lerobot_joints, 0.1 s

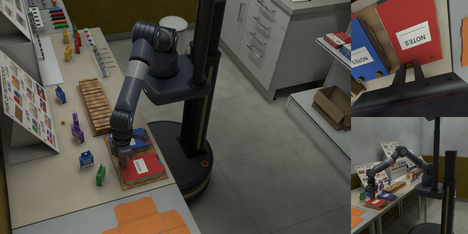R joints -55 62 53 0 65 -123, 407 491 45, 0 0 -100, 4 100 0, 22. Torso joints 507. Base. Camera 652 1420 1182, -32 -66 -68, -92 38 7
{"j1.pos": -54.8, "j2.pos": 62.2, "j3.pos": 52.8, "j4.pos": -0.2, "j5.pos": 65.0, "j6.pos": -123.0, "grip.pos": 20, "t1.pos": 507.4, "forward.pos": 0.0, "left.pos": 0.0, "turn_left.pos": 0.0}

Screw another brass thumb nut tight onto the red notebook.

{"j1.pos": -54.8, "j2.pos": 62.4, "j3.pos": 52.7, "j4.pos": -0.1, "j5.pos": 65.2, "j6.pos": -153.5, "grip.pos": 20, "t1.pos": 507.3, "forward.pos": -0.1, "left.pos": 0.0, "turn_left.pos": 0.0}
